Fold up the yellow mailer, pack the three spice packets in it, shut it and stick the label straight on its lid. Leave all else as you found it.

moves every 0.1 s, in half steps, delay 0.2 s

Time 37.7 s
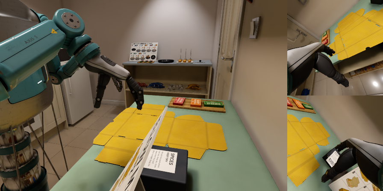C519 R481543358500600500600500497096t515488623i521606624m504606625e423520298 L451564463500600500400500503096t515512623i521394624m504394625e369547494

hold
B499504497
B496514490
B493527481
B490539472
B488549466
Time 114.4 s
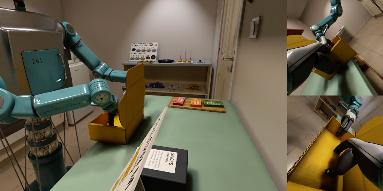C519 R471590407501600500546500589070t515504624i521589625m504589625e395545362 L478587442500589455528543585005t517461622i522442623m504442625e429549522

L505508497t498484494i499510497m500509495
L506516499t497487496i499508498m500508496
L506524499t497489497i500507498
L506528499t500488496m501505497
Lt500489497i500507498
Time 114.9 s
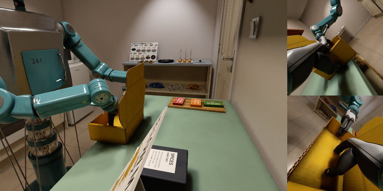C519 R471590407501600500546500589070t515505624i521589625m504589625e395545362 L478587442501589454529544585005t517461622i521440624m504442625e429549522

Lt500491497
Lt499492498m500506498
Li499508498
Lt499494499i499507499m500505498
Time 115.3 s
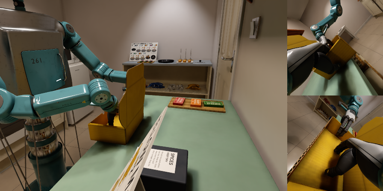C519 R471590407501600500546500589070t515505624i521589625m504589625e395545362 L478588443501589453529544585006t518460621i521438624m505441625e429549521

L503526497t498496500i499506499
L503528497t498498500i500505499m500504498
L504530499t498499500i500505499
L504530499i500505500m500503499
Lt499499501i500505500
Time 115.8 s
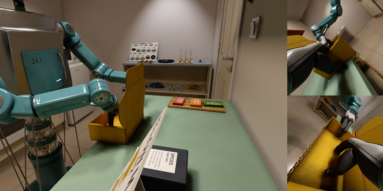C519 R471590407501600500546500589070t515505624i521589625m504589625e395545362 L478588442501588453529545585008t517461622i521436624m505441625e429550521

hold
Lt499499500m500502499
hold
R495520497 L504524501500500502500t499496499m500502499
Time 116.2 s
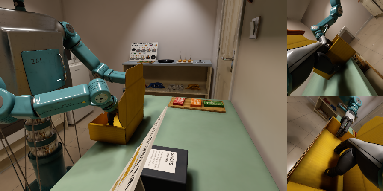C519 R471590407501600500546500589070t515505624i521589625m504589625e395545362 L478589442500588452529546584012t517464623i521433625m504441625e429550521

R494490493 L504516499512498499500t500491497i499511497m500504498
R493452489501498504500 L501508496524498497500t500487496i499514496m500505498
R490402484 L501498494529498493500i499511497m500506498
R480376476502500500500t500499500 L502488489527496494500i500504499m500507497
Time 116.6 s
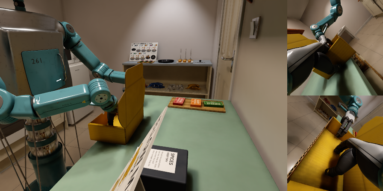C519 R470590407500600500546500589069t515505624i521589625m504590625e395545361 L478589442501590456528543586010t516463622i521436625m504441625e430550521

R477398442502520498500 L522488489518494496500m500508497
R483432405505546497500 L546494488t500494498i500501500m500506497
R487452386507558494500 L562498486500496500500
R490454381507560494500 L565500488500494500500t500491497i500503499m501506497
